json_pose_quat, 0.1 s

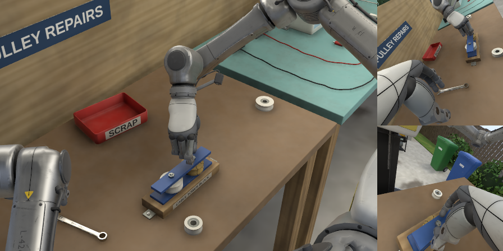R 558 -57 77, -14 -3 -99, -50 86 4, 13, tips 16 30 122, 18 71 124, 7 47 80, -11 44 71. L 586 324 181, 0 0 -100, -58 82 0, 47, tips 13 -19 134, 26 -82 135, 6 -82 135, -11 -44 71. Base. Camera 6 628 861, 50 -61 -61, -77 -64 1
{"right": {"position": [0.558, -0.057, 0.077], "rotation": [0.074, 0.260, -0.963, -0.002], "gripper": 0.013, "thumb": [0.016, 0.030, 0.122], "index": [0.018, 0.071, 0.124], "middle": [0.007, 0.047, 0.080], "ring": [-0.011, 0.044, 0.071]}, "left": {"position": [0.586, 0.324, 0.181], "rotation": [0.000, -0.302, 0.953, -0.001], "gripper": 0.047, "thumb": [0.013, -0.019, 0.134], "index": [0.026, -0.082, 0.135], "middle": [0.006, -0.082, 0.135], "ring": [-0.011, -0.044, 0.071]}, "base": [0.000, 0.000, 0.000]}

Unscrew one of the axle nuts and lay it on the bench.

{"right": {"rotation": [0.066, 0.027, -0.997, -0.026], "index": [0.018, 0.071, 0.123]}, "left": {"rotation": [0.000, -0.302, 0.953, 0.000], "thumb": [0.014, -0.019, 0.134], "ring": [-0.011, -0.044, 0.072]}}
